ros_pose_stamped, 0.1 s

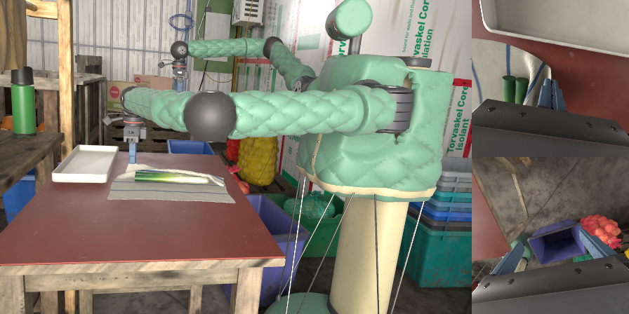R 567 -684 236, 0 0 -100, 0 -100 0, 110. L 771 -127 49, 0 0 -100, -12 -99 0, 2. Base. Camera 771 1136 386, -27 -93 -24, -96 26 9
right_pose: {position: {x: 0.5672, y: -0.6840, z: 0.2358}, orientation: {x: -1.000, y: 0.001, z: 0.001, w: 0.001}}
right_gripper: {position: 0.1100}
left_pose: {position: {x: 0.7712, y: -0.1268, z: 0.0491}, orientation: {x: -0.998, y: 0.058, z: 0.001, w: 0.001}}
left_gripper: {position: 0.0017}
base: {forward: 0.0000, left: 0.0000, turn_left: 0.000}

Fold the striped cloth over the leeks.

right_pose: {position: {x: 0.5667, y: -0.6838, z: 0.2361}, orientation: {x: -1.000, y: 0.001, z: 0.000, w: 0.000}}
left_pose: {position: {x: 0.7892, y: -0.0910, z: 0.0713}, orientation: {x: -0.998, y: 0.057, z: 0.001, w: 0.001}}
left_gripper: {position: 0.0000}
base: {forward: -0.0001, left: 0.0000, turn_left: 0.000}
